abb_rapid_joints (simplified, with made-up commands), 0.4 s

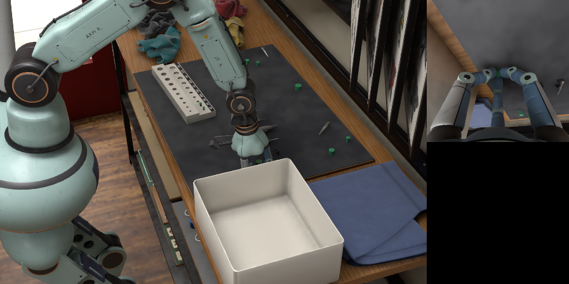R joints 17 43 107 8 15 -66, 467 -155 38, 13 -4 -99, 74 67 7, 5, tips 0 -11 146, 10 7 147, -8 4 145. Torso joints 282. Base. Camera -39 -1324 1151, 25 74 -62, 94 -34 -3
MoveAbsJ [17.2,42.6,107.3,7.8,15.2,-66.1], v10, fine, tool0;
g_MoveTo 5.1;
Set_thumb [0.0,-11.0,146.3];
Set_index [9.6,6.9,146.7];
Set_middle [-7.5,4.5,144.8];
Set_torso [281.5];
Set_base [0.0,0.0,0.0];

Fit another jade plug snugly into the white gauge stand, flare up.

MoveAbsJ [10.1,35.6,112.4,-1.1,16.6,-50.7], v200, fine, tool0;
g_MoveTo 0.0;
Set_thumb [0.0,-8.2,145.1];
Set_index [6.7,3.2,145.1];
Set_middle [-7.0,4.3,144.6];
